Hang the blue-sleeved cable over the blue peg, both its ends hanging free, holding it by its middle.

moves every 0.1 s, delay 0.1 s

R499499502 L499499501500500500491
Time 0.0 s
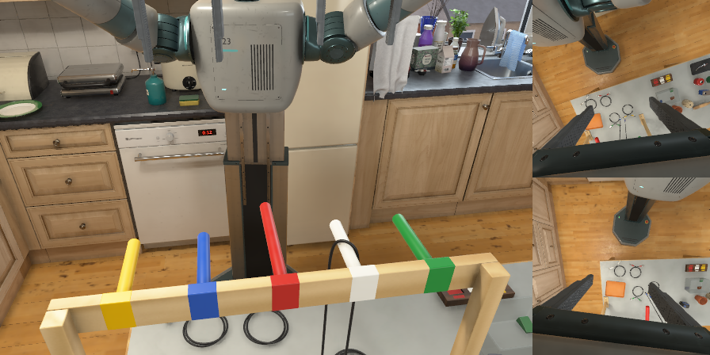C531 R460555455500600500600500495128e379504473 L546551467500600500600500496128e623501499

L498502495500497500500
L497505486500493500491
L495511473500489500500
L493515460500486500491e486500479
R499500500 L491520450500483500500e482500474
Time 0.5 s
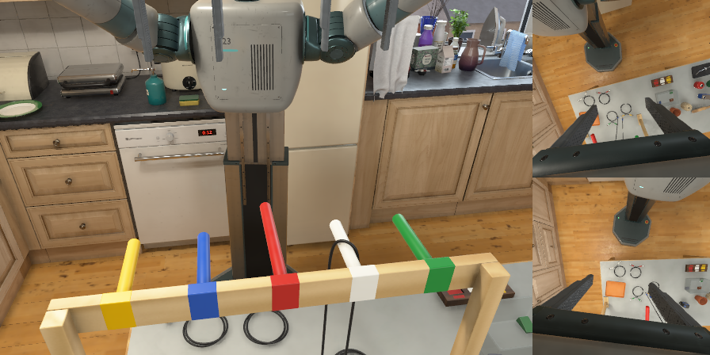C531 R460555455500600500600500495128e379504473 L545554459500600501600500507101e620501494

L489522443499482500490e479501470
L489524441499482500500e477503467
L489525439499482500491e475504466
L490525439499482500500e473506465
L490525439498483499491e471507464
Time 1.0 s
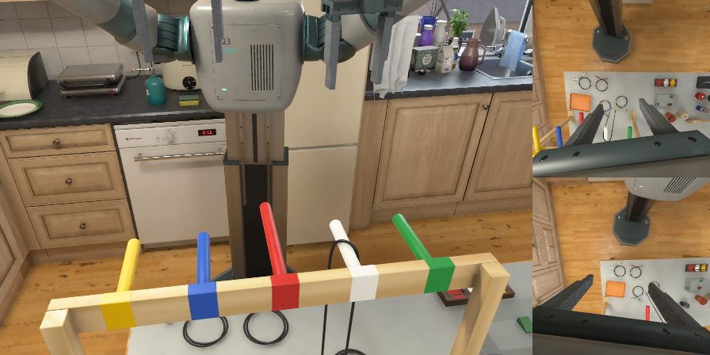C531 R460555455500600500600500495128e379504473 L540565433500600502594500534082e610502481

L489526439498483500500e470509464
L489527439498482500491e468511464
L490527439499482500500e467514464
L490528440499482500491e465517464
L490530441498482500500e464519464
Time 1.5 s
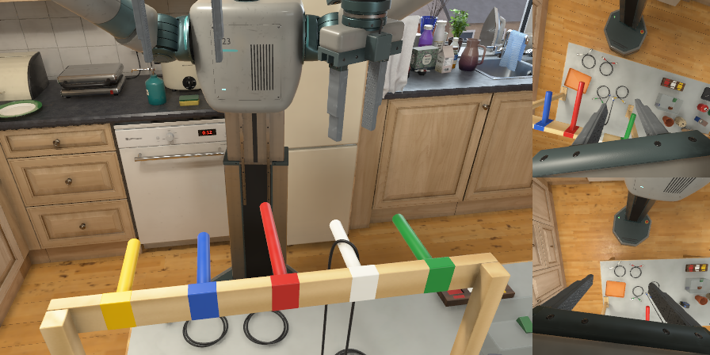C531 R460555455500600500600500495128e379504473 L536577406500600502582499557055e596507465

L490532442498482500490e463523465
L491534446498482500500e463525466
L492535451499483500491
L493535460498483500500
L494534470498483500500
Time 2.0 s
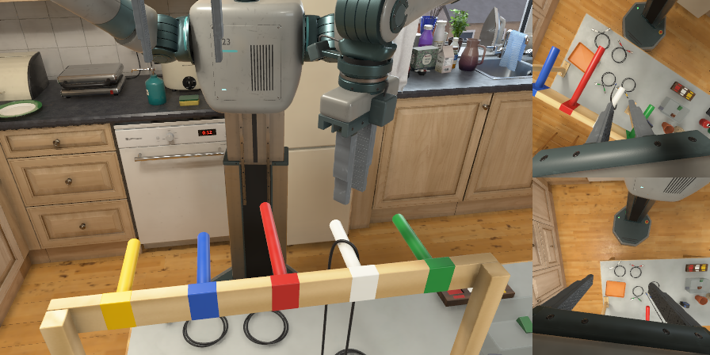C531 R460555455500600500600500495128e379504473 L532592382500600501564499577036e581517452

L496529482498484500500
L498522491499488500500
L500513497499492500500
hold
hold
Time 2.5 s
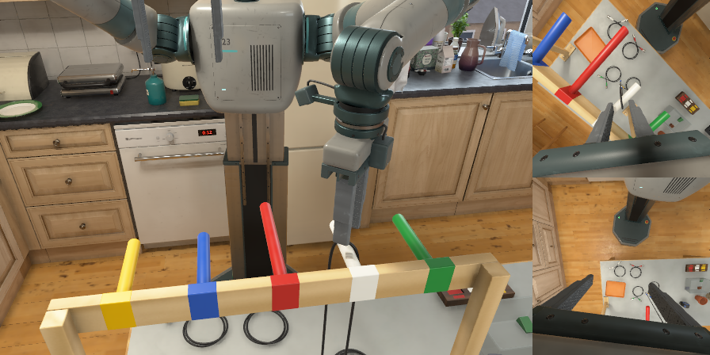C531 R460555455500600500600500495128e379504473 L531602377500600500550500587036e578522448

hold
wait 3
L500498503
hold
hold
hold
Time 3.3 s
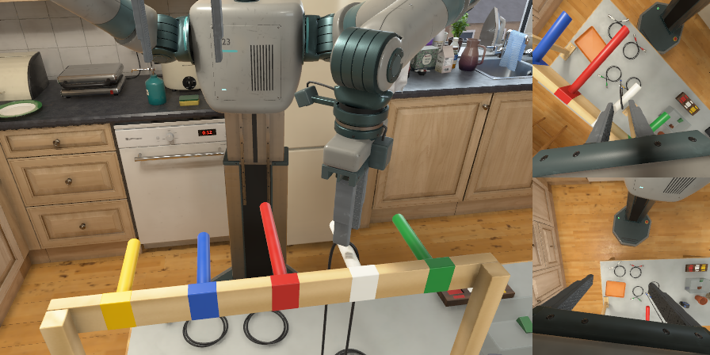C531 R460555455500600500600500495128e379504473 L531602377500600500550500587036e579522448

L500500502500500500494
L500506502
L501512502500500500494
L501513502
L501509501
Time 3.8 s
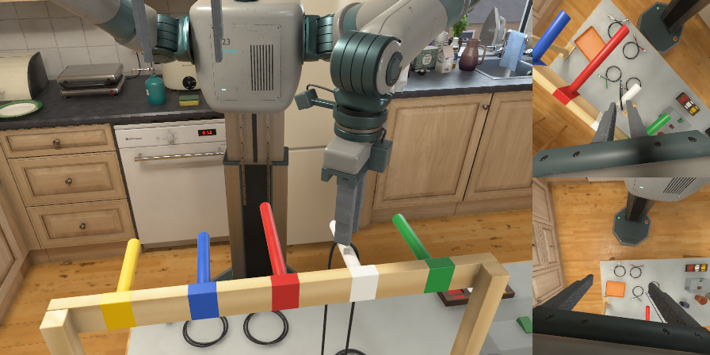C531 R460555455500600500600500495128e379504473 L531604377500600500550500587023e579524448

hold
hold
hold
L500499502500500500476
hold
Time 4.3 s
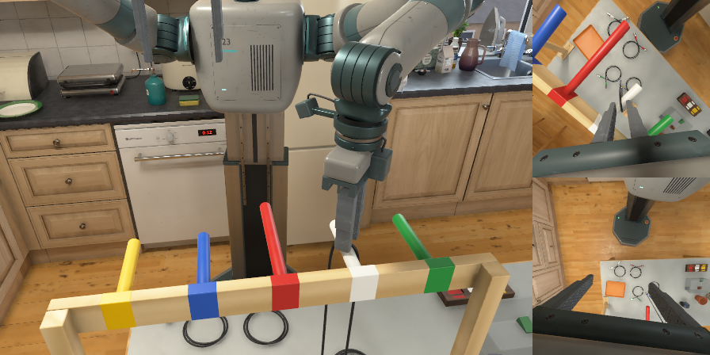C531 R460555455500600500600500495128e379504473 L532606377500600500550500587023e579524447

hold
hold
L500497502
L500493502
L500487502500497500500
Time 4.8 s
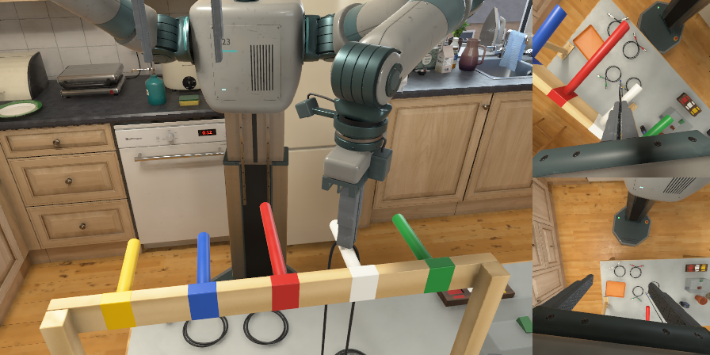C531 R460555455500600500600500495128e379504473 L532606377500600500550500587004e579524447

R500499502 L500480501500491500500e492490502
L499478501500487500500
L500479501500485499500
L500485502500488500500
hold
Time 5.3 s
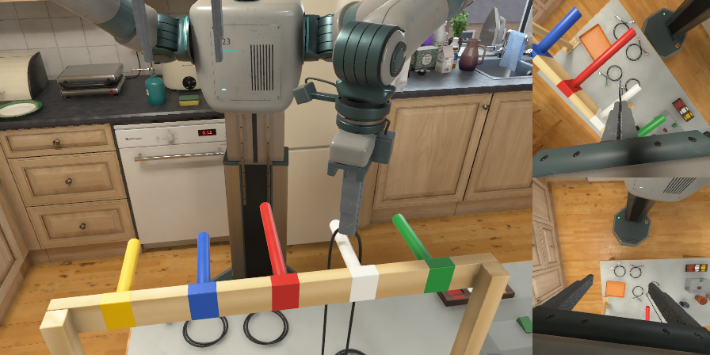C531 R460555455500600500600500495128e379504473 L532598377500600500536500593004e577519449

hold
hold
hold
L499499502
L499499504500499500500
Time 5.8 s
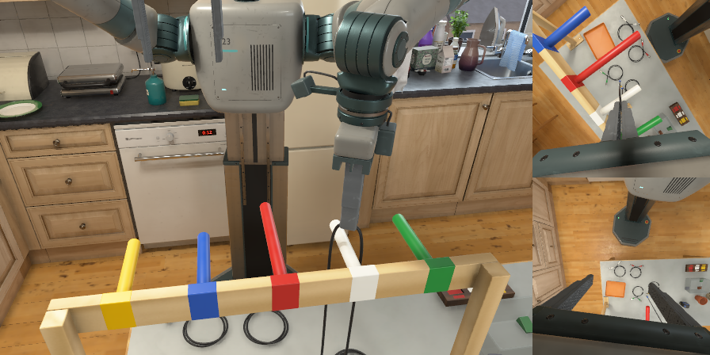C531 R460555455500600500600500495128e379504473 L532597377500600500533500595004e577519449

L498499510500496500500
L498499518500492500500e509500503
L497499527500487500500e515499506
L496498534500484500500e517495509
L494498540500482500500
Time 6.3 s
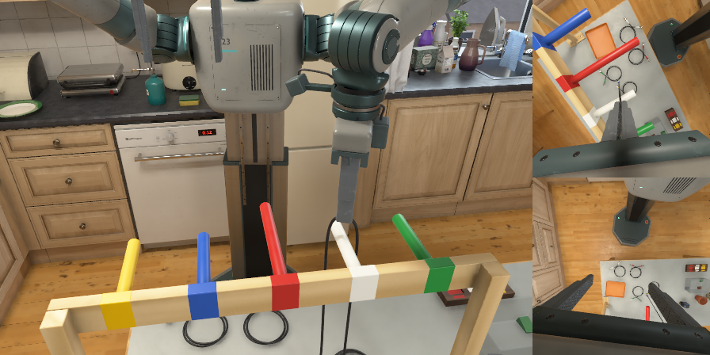C531 R460555455500600500600500495128e379504473 L530597385500600500519500598004e583517452

L491498545500481500500
L485499551500481500500
L477499554501482500500
L466498554501485500500e490479509
L456498548501489500500e477480503
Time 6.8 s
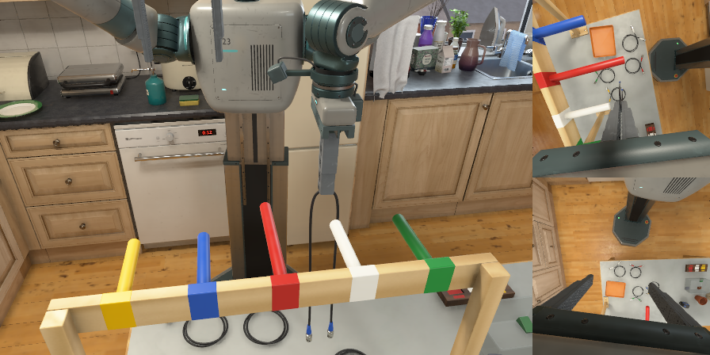C531 R460555455500600500600500495128e379504473 L523597406500600499492501600004e587508459

L446499537e465484496
L441499525e457491490
L439499512e451497486
L440499501e448503484
L442499491e446508483
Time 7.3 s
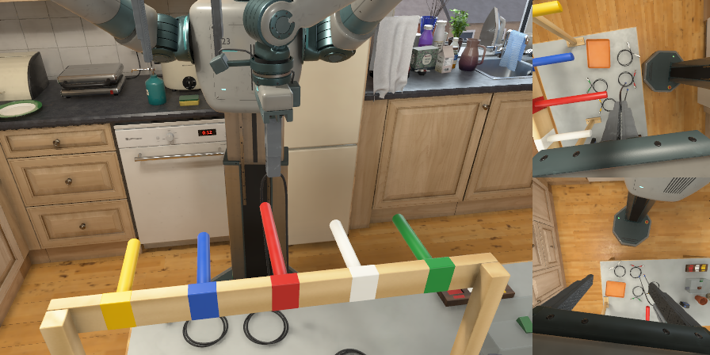C531 R460555455500600500600500495128e379504473 L498597416501600500487500599004e568503456

L444499482e446513483
L448499470
L454499459
L466499449
L479500443
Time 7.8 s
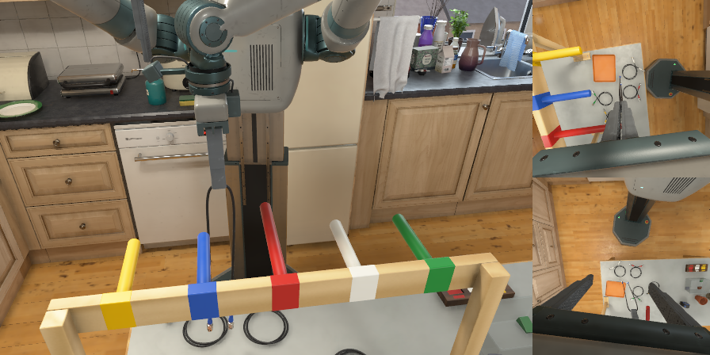C531 R460555455500600500600500495128e379504473 L476597402501600501487499599004e545511448

L492500444
L502500449
L507501456
L508504462
L507508467
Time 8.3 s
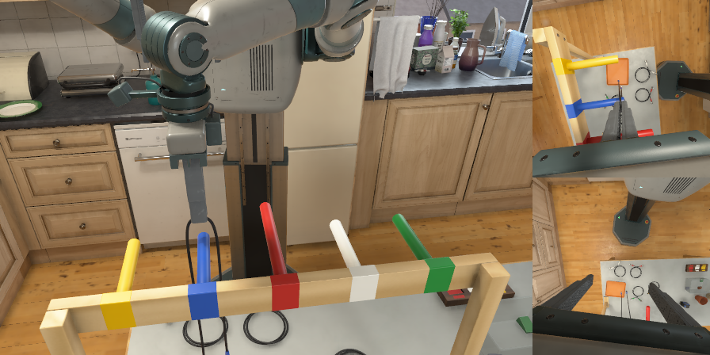C531 R460555455500600500600500495128e379504473 L474598380500600501487499599004e532525443

L506512472
L506516479
L505517486
L504514493
L503509498
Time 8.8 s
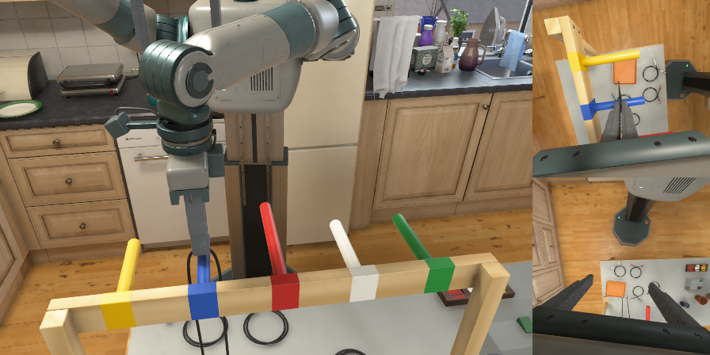C531 R460555455500600500600500495128e379504473 L475605370500600500487500599004e524536441

L502504501
L502501502
hold
hold
hold
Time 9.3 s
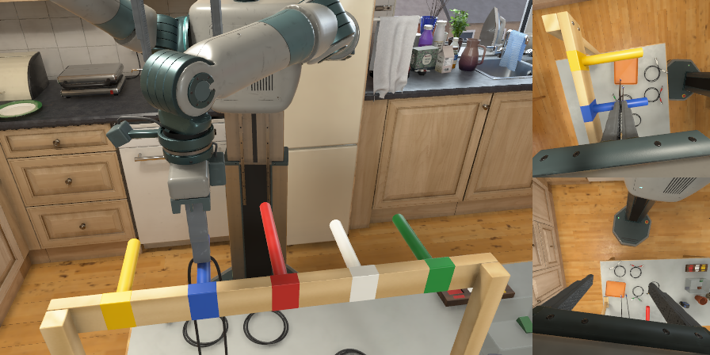C531 R460555455500600500600500495128e379504473 L476606370500600500487500599004e524537441

hold
L503499503
hold
L503499503
L503499503
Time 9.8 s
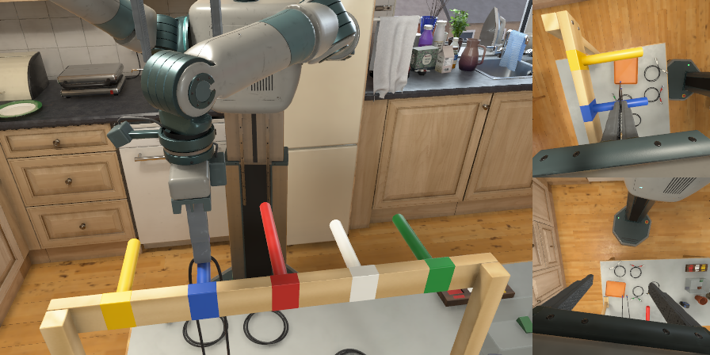C531 R460555455500600500600500495128e379504473 L476606370500600500487500599004e525537441

hold
hold
hold
hold
hold
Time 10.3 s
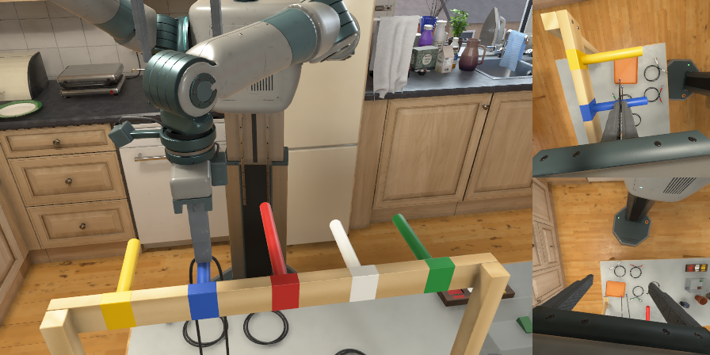C531 R460555455500600500600500495128e379504473 L476606370500600500487500599004e525536441

hold
hold
hold
hold
hold
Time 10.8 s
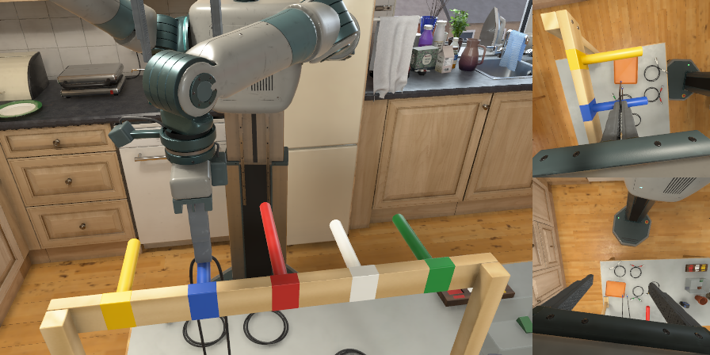C531 R460555455500600500600500495128e379504473 L476606370500600500487500599004e525536441

hold
hold
hold
hold
hold
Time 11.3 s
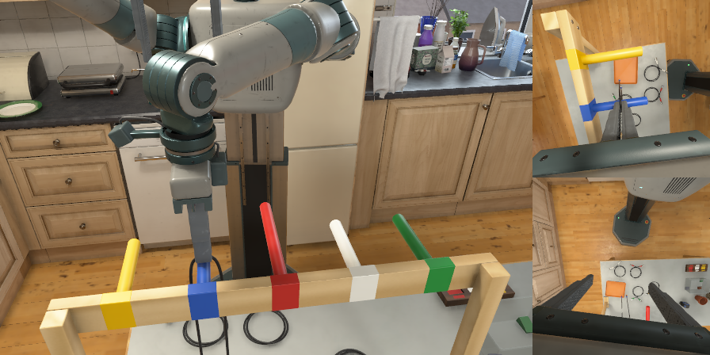C531 R460555455500600500600500495128e379504473 L476606370500600500487500599004e525536441

hold
hold
hold
hold
hold
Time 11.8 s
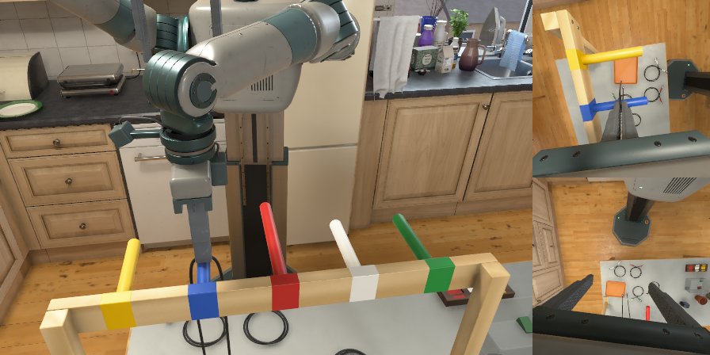C531 R460555455500600500600500495128e379504473 L476606370500600500487500599004e525536441

hold
hold
hold
hold
hold
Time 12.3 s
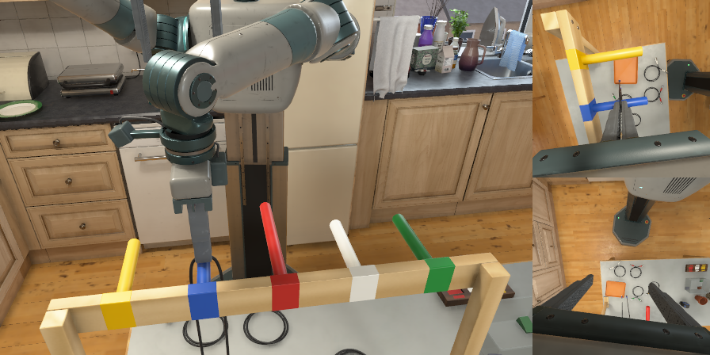C531 R460555455500600500600500495128e379504473 L476606370500600500487500599004e525536441

hold
hold
hold
hold
hold
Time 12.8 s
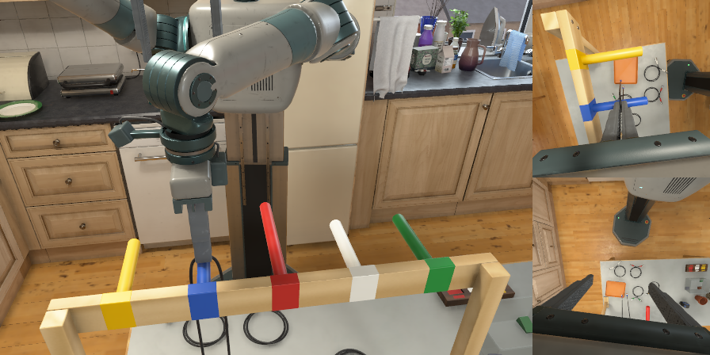C531 R460555455500600500600500495128e379504473 L476606370500600500487500599004e525536441

hold
hold
hold
hold
hold
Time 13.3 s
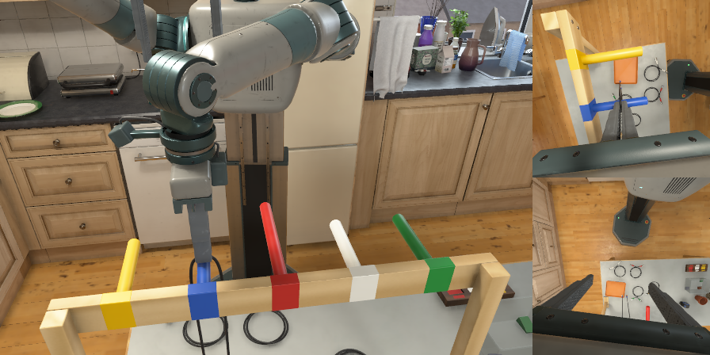C531 R460555455500600500600500495128e379504473 L476606370500600500487500599004e525536441

hold
hold
hold
hold
L501499502500499500524
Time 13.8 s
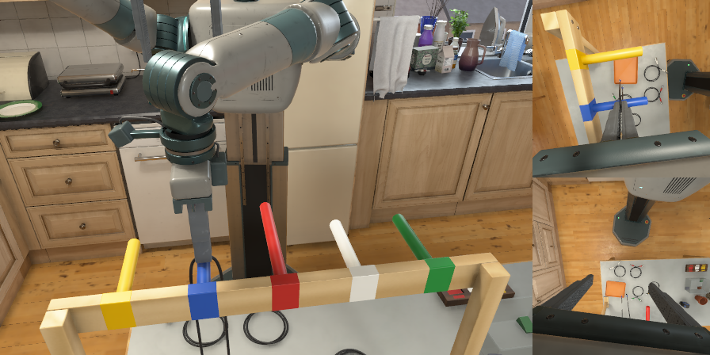C531 R460555455500600500600500495128e379504473 L476606370500600500487500599004e525536441

hold
hold
hold
L502499503
L502494503
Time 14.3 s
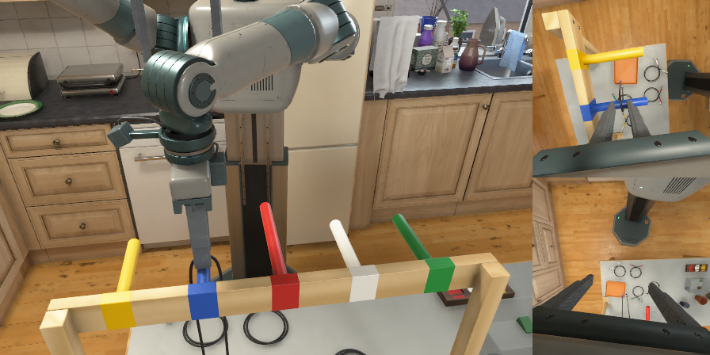C531 R460555455500600500600500495128e379504473 L476606370500600500486500599028e525537441

L502488503500500500517
L502478504
L501470507500500500535
L500461512
L499457519500500500537e502473510
